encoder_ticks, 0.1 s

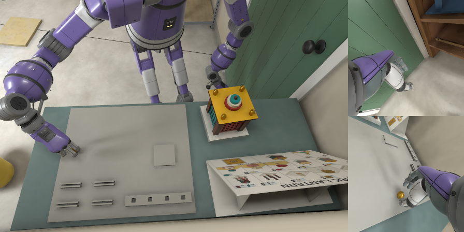R joints -5 46 47 95 83 -79 -55, 312 -522 872, 0 0 -100, 88 47 0, 40, tips 15 19 124, 24 74 125, 6 74 125, -10 40 66. L joints 31 35 -96 62 -17 -55 158, 168 302 471, -5 -6 -100, -64 -77 8, 40, tips 15 -19 124, 21 -74 125, 4 -74 125, -12 -75 122. Torso joints 449. Base. Camera 682 -299 1572, -41 22 -89, 43 90 2
1996,2577,2584,3125,2991,1148,1423,40,15,19,124,24,74,125,6,74,125,-10,40,66,2404,2448,959,2758,1850,1422,3842,40,15,-19,124,21,-74,125,4,-74,125,-12,-75,122,449,0,0,2048

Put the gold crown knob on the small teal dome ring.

2010,2568,2554,3100,2983,1169,1403,39,15,20,124,24,74,125,6,74,125,-10,40,66,2404,2448,959,2759,1850,1422,3842,40,15,-19,124,21,-74,125,4,-75,125,-12,-75,122,449,0,0,2048
